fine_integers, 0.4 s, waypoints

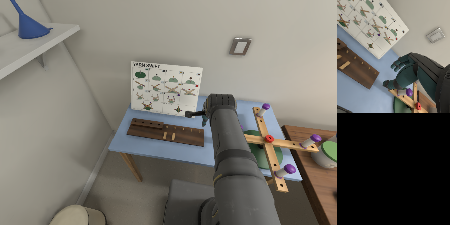R 379 83 236, -1 -1 -100, 100 -8 0, 40, tips 13 13 105, 18 65 105, 3 66 106. Base. Camera 15 172 683, 64 11 -76, 17 -99 0
37897,8347,23561,23119,21234,-155,3950,1290,1350,10472,1785,6539,10550,331,6580,10555,0,0,0

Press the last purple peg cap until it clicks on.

35679,15191,24135,23305,21133,-10,3967,1301,1334,10472,1781,6546,10547,335,6587,10551,18,-4,1
